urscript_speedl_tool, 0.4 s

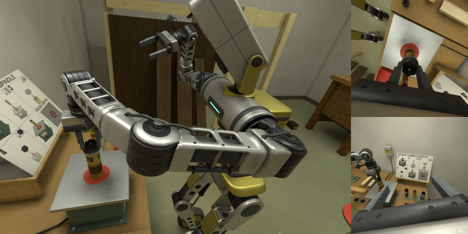R -106 151 777, -85 34 -39, -48 -23 85, 110. L -238 392 426, 0 100 0, -92 0 -39, 36. Base. Camera 695, 5 52 85, 100 -10 0

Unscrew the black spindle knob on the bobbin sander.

speedl(in_tool([0.000, 0.000, 0.000, 0.00, 0.00, 0.00]), a=5) # right
rq_move(0) # right
speedl(in_tool([0.000, 0.000, 0.000, 0.00, 0.00, 0.12]), a=5) # left
rq_move(149) # left
set_base([0.000, 0.000, 0.000])
